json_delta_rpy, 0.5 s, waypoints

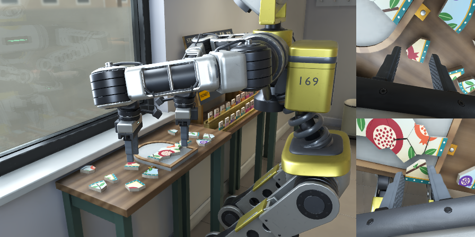R 308 -12 57, 0 0 -100, 30 -95 0, 38. L 428 128 46, 0 0 -100, -26 97 0, 47. Base. Camera -106 953 488, 39 -86 -32, -91 -40 -3

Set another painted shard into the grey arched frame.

{"right": {"position": {"x": -0.2, "y": 5.4, "z": -2.3}, "rotation": {"roll": 0.0, "pitch": 0.0, "yaw": -2.5}, "grip": 0.30}, "left": {"position": {"x": 1.3, "y": 2.7, "z": -3.1}, "rotation": {"roll": 0.0, "pitch": -0.2, "yaw": -0.6}}}
